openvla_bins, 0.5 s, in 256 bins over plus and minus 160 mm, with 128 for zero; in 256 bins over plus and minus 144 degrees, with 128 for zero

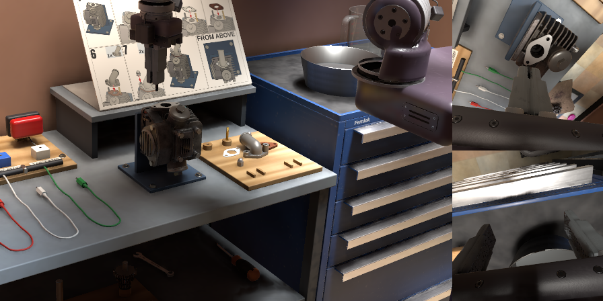R 412 -211 1761, -6 92 40, -80 19 -56, 94. L -142 -149 1517, -5 92 40, 84 25 -48, 4. Base. Camera 703, 6 -92 -40

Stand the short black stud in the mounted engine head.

128 128 128 128 128 128 255 125 140 129 128 127 128 0 128 128 128
